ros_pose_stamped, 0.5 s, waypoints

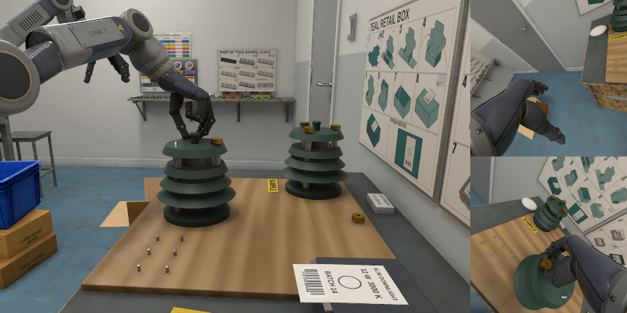R 463 -157 181, 0 0 -100, 91 -42 1, 13, tips 7 33 123, 25 61 125, 6 60 124, -9 40 58, -21 40 53. L 435 273 289, 0 0 -100, -100 0 0, 96, tips 15 12 123, 21 -106 124, 4 -106 125, -13 -107 122, -28 -104 102. Base. Camera 68 -813 321, 60 76 -25, 79 -62 0
right_pose: {position: {x: 0.4626, y: -0.1574, z: 0.1813}, orientation: {x: 0.843, y: 0.538, z: 0.001, w: 0.002}}
right_gripper: {position: 0.0127}
right_thumb: {thumb_x: 0.0074, thumb_y: 0.0332, thumb_z: 0.1226}
right_index: {index_x: 0.0251, index_y: 0.0614, index_z: 0.1246}
right_middle: {middle_x: 0.0061, middle_y: 0.0603, middle_z: 0.1242}
right_ring: {ring_x: -0.0095, ring_y: 0.0403, ring_z: 0.0583}
right_little: {little_x: -0.0211, little_y: 0.0404, little_z: 0.0532}
left_pose: {position: {x: 0.4348, y: 0.2734, z: 0.2891}, orientation: {x: 0.707, y: -0.707, z: -0.001, w: 0.000}}
left_gripper: {position: 0.0960}
left_thumb: {thumb_x: 0.0150, thumb_y: 0.0120, thumb_z: 0.1231}
left_index: {index_x: 0.0211, index_y: -0.1057, index_z: 0.1242}
left_middle: {middle_x: 0.0040, middle_y: -0.1062, middle_z: 0.1253}
left_ring: {ring_x: -0.0126, ring_y: -0.1069, ring_z: 0.1215}
left_little: {little_x: -0.0282, little_y: -0.1044, little_z: 0.1022}
base: {forward: 0.0000, left: 0.0000, turn_left: 0.000}

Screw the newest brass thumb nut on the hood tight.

right_pose: {position: {x: 0.4635, y: -0.1571, z: 0.1790}, orientation: {x: 0.890, y: 0.456, z: -0.001, w: -0.002}}
right_gripper: {position: 0.0010}
right_thumb: {thumb_x: 0.0258, thumb_y: 0.0514, thumb_z: 0.1166}
right_index: {index_x: 0.0221, index_y: 0.0508, index_z: 0.1214}
right_middle: {middle_x: 0.0057, middle_y: 0.0534, middle_z: 0.1214}
right_ring: {ring_x: -0.0105, ring_y: 0.0427, ring_z: 0.0557}
right_little: {little_x: -0.0211, little_y: 0.0409, little_z: 0.0512}
left_pose: {position: {x: 0.4356, y: 0.2741, z: 0.2887}, orientation: {x: 0.707, y: -0.707, z: -0.001, w: 0.000}}
base: {forward: 0.0002, left: 0.0001, turn_left: 0.000}
